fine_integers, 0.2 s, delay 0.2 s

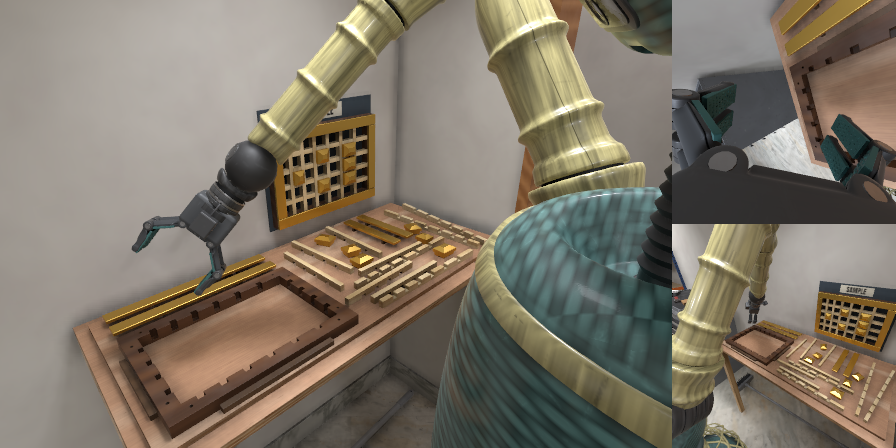R 698 18 184, 40 57 -71, -64 -38 -67, 112. Camera 96 335 533, 55 -73 -41, -81 -59 -3
69780,1820,18448,-21230,10552,-1464,11196

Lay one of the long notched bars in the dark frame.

67855,-13205,13257,-21934,13604,-603,11200
